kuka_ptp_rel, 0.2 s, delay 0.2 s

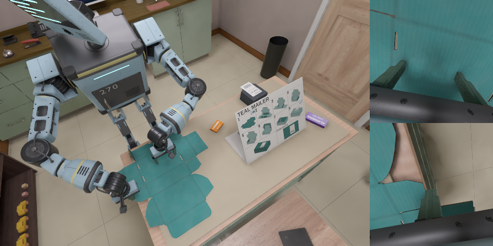R joints 98 28 -100 73 82 -69 50, 561 -191 16, 0 1 -100, -4 -100 -1, 0. L joints 85 18 -86 90 64 -86 71, 461 45 23, 0 0 -100, -2 -100 0, 99. Torso joints 442. Base. Camera 948 -17 917, -56 24 -79, 50 86 -10

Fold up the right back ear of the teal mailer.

R: PTP_REL {A1 0.32, A2 3.64, A3 0.16, A4 6.99, A5 -5.97, A6 4.10, A7 5.75}
R: GRIP(0.3)
L: PTP_REL {A1 0.00, A2 -0.04, A3 0.00, A4 -0.10, A5 0.02, A6 0.02, A7 -0.06}
L: GRIP(100.0)
